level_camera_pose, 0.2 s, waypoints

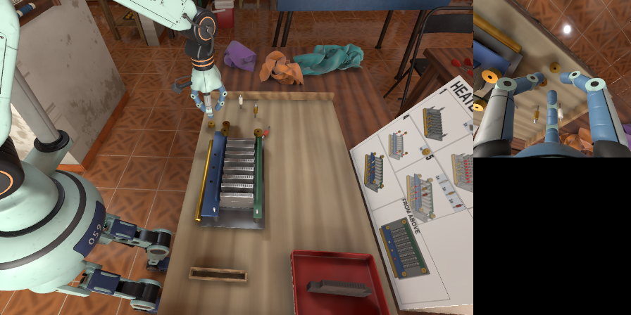R -98 474 590, 1 100 0, -8 0 100, 30, tips 0 -23 146, 20 12 146, -20 12 146. Base. Camera 566, -3 77 64, 100 3 0
R476619397501600500492500600030t500500500i500500500m500500500 B500500500

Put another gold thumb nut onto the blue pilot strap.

R474627398500600500482500598030
